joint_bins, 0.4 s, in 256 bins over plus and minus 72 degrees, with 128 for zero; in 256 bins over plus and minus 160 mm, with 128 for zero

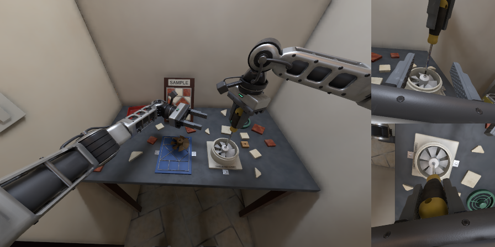R joints 88 45 -82 105 -88 96 -51, 432 -177 227, -1 3 -100, 93 36 0, 33. L joints 57 5 -58 36 -41 89 -102, 481 -65 179, -40 -91 0, -91 40 0, 60. Torso joints 470. Base. Head 0 45. Camera 121 0 525, 71 0 -71, 0 -100 0

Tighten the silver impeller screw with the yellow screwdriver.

128 126 128 127 128 131 40 53 128 128 128 128 128 128 128 139 128 128 128 128 128 128
